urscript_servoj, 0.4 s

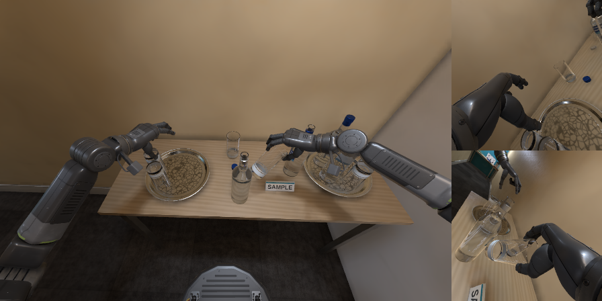R joints 49 62 -58 101 115 -34 -56, 487 -189 237, 27 37 -89, 39 80 45, 56, tips 15 12 124, 24 82 126, 6 83 125, -10 42 56, -22 41 51. L joints 17 43 -11 118 49 -52 -3, 503 225 265, 44 -16 -88, -74 48 -46, 90, tips 15 6 124, 24 -100 126, 6 -99 125, -10 -40 66, -21 -39 59. Torso joints 348. Base. Head 0 47. Camera 76 -1 699, 67 0 -74, 0 -100 0
servoj([0.8504, 1.0855, -1.0130, 1.7657, 2.0087, -0.5950, -0.9734]) # right
rq_move(107) # right
set_thumb([0.015, 0.012, 0.124]) # right
set_index([0.024, 0.082, 0.126]) # right
set_middle([0.006, 0.083, 0.125]) # right
set_ring([-0.010, 0.042, 0.056]) # right
set_little([-0.022, 0.041, 0.051]) # right
servoj([0.2963, 0.7552, -0.1989, 2.0549, 0.8548, -0.9114, -0.0539]) # left
rq_move(17) # left
set_thumb([0.015, 0.006, 0.124]) # left
set_index([0.024, -0.100, 0.126]) # left
set_middle([0.006, -0.099, 0.125]) # left
set_ring([-0.010, -0.040, 0.066]) # left
set_little([-0.021, -0.039, 0.059]) # left
set_torso([0.348])
set_base([0.000, 0.000, 0.0000])
set_head([-0.0010, 0.8208])

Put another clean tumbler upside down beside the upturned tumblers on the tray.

servoj([0.8471, 0.9613, -0.9349, 1.5849, 2.2683, -0.6474, -0.9993]) # right
rq_move(146) # right
set_thumb([0.020, 0.060, 0.108]) # right
set_index([0.022, 0.057, 0.121]) # right
set_middle([0.005, 0.056, 0.117]) # right
set_ring([-0.011, 0.042, 0.056]) # right
set_little([-0.021, 0.041, 0.051]) # right
servoj([0.2650, 0.6687, -0.1428, 2.0242, 0.9313, -0.7946, -0.0048]) # left
set_torso([0.347])
set_base([0.000, 0.000, -0.0001])
set_head([0.0001, 0.8204])
